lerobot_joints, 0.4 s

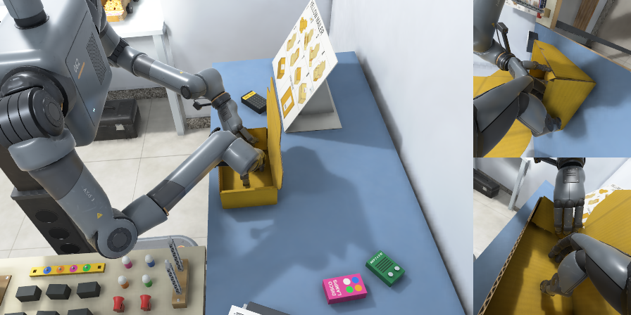R joints 12 19 -39 101 42 -65 -34, 465 -2 19, 1 0 -100, 27 96 0, 50, tips 16 14 123, 27 80 125, 6 80 124, -16 80 121. L joints -7 40 -33 120 40 -40 -66, 470 124 46, 60 0 -80, -2 100 -1, 29, tips 16 -25 122, 26 -70 124, 6 -72 124, -15 -70 121. Torso joints 761. Base. Camera 458 -790 932, -2 69 -72, 100 -5 -8
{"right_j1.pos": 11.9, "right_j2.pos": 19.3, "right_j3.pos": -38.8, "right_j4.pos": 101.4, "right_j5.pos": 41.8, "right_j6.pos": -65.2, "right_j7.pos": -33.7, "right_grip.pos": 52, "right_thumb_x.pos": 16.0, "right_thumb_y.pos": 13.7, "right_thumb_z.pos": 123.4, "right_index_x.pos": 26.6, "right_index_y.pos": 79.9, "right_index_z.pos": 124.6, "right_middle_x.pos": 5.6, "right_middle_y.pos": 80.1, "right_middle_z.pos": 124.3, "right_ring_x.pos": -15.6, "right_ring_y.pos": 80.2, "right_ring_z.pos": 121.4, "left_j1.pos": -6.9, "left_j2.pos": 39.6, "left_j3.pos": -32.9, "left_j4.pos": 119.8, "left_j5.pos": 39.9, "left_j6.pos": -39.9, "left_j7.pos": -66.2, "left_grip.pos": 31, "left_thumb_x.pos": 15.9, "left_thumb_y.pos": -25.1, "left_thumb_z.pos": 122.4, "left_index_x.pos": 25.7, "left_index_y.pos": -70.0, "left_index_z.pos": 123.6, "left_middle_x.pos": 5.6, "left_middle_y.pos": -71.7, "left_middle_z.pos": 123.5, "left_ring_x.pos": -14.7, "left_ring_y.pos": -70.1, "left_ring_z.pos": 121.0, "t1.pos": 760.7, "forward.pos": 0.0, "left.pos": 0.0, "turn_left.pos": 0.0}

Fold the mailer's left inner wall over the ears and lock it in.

{"right_j1.pos": 11.7, "right_j2.pos": 19.3, "right_j3.pos": -38.7, "right_j4.pos": 100.7, "right_j5.pos": 42.3, "right_j6.pos": -64.5, "right_j7.pos": -34.2, "right_grip.pos": 49, "right_thumb_x.pos": 20.0, "right_thumb_y.pos": 15.9, "right_thumb_z.pos": 123.5, "right_index_x.pos": 26.5, "right_index_y.pos": 80.0, "right_index_z.pos": 125.0, "right_middle_x.pos": 5.6, "right_middle_y.pos": 80.1, "right_middle_z.pos": 124.3, "right_ring_x.pos": -15.6, "right_ring_y.pos": 79.8, "right_ring_z.pos": 121.4, "left_j1.pos": -10.7, "left_j2.pos": 38.4, "left_j3.pos": -34.2, "left_j4.pos": 117.0, "left_j5.pos": 35.0, "left_j6.pos": -29.0, "left_j7.pos": -72.1, "left_grip.pos": 7, "left_thumb_x.pos": 17.9, "left_thumb_y.pos": -40.5, "left_thumb_z.pos": 119.3, "left_index_x.pos": 25.5, "left_index_y.pos": -61.3, "left_index_z.pos": 122.4, "left_middle_x.pos": 5.6, "left_middle_y.pos": -65.5, "left_middle_z.pos": 122.6, "left_ring_x.pos": -14.5, "left_ring_y.pos": -65.6, "left_ring_z.pos": 121.0, "t1.pos": 760.2, "forward.pos": 0.0, "left.pos": 0.0, "turn_left.pos": 0.0}
